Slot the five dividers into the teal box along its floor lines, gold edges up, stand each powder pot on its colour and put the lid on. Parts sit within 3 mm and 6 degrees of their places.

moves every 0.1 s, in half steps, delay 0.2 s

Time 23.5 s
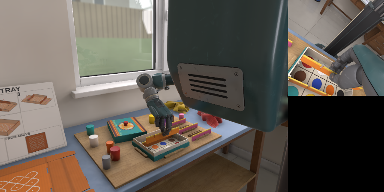C516 R519586424505600495557493418000t515539624i524552626m506553626r490542558l478541552e578526438

R500520498e492494503
R500524496e492502499
R500526496500500500500
R500528496
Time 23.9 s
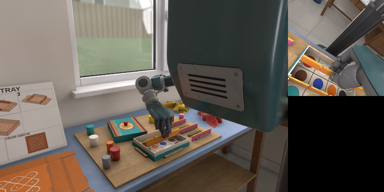C516 R519589424507600495558492419000t515539624i524552626m506553626r490542558l478541552e576525438

R498526498
R498518498
R500510498
hold
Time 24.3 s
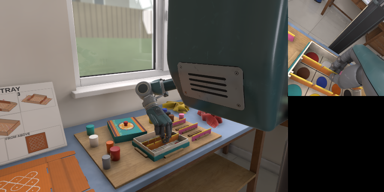C516 R519595423507600495558492419000t515539624i524552626m506553626r490542558l478541552e575527437

hold
hold
Rt501504499i499498499m500498499
Rt500501500i500499500m500499500
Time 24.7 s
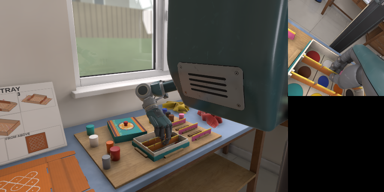C516 R519596423507600495558492419000t515539624i524552626m506553626r490542558l478541552e575528437

R500500498500502498500t500499500i500501500m500501500
Rt500499500i500502500m500502500
R498500498500500500500t500498500i500503500m500503500
R498498498t500497500i500503500m500503500
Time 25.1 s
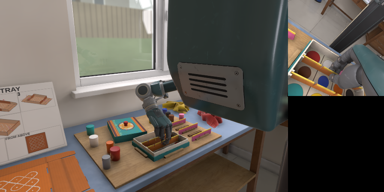C516 R519596424508600495557491419000t515538625i524552626m507553626r490542558l478541552e574528437

R500486498t500492500i500511500m500508500r500500502l500499502
R500472500500502500500t500487499i500516500m500513499l500499504
R503454512500516500500t500484500i500516500m500516500r500499506
R507444527500532498500i500511499m500512500l500500503
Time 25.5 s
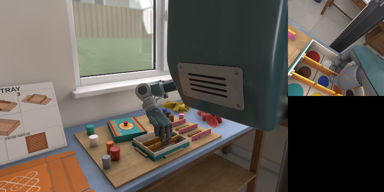C516 R519596424508600495557491419009t515534625i524557626m507558626r490542558l478541553e575527437

R511456545500552498500t500494500r500499505
R514478558500566498500r500500502l501500502
R517494566500574498500r500500502e553486498
R517498568500576498500e551486497
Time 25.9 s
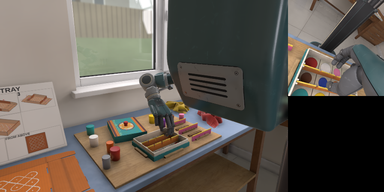C516 R520586429507600493538491408040t515519625i524574625m507574625r490540564l478540557e581523438

R517500568500576498500l500499501e549490493
R517500566502576498500e551492489
R519498564502576498500e552490487
R519498564502576498500e550490487
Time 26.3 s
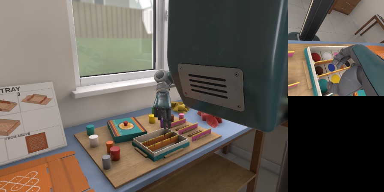C516 R523586444504599490485491402041t515519624i524575625m507574625r490540566l478540559e591521438

R519498566504576498500e548490487
R517500566504576498500e546492485
R517498566504576498500e542488486
R517498564504574498500
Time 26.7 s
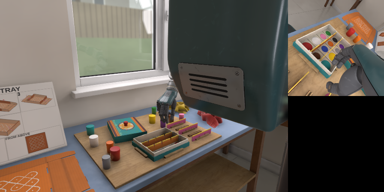C516 R527586458501600490435493425041t515519624i524575625m507574625r490540566l478539559e602519436

R517498564504574496500
R518500562504576496500
R516498562506576499500
R516498560506570499500
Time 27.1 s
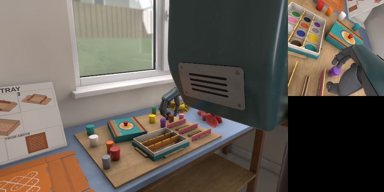C516 R530586472498600493405496470041t515519624i524575625m507574625r490540566l478539559e610516433

R511498547504556498500
R507498533504542498500
R504498515502524500500
R502498502502508500500
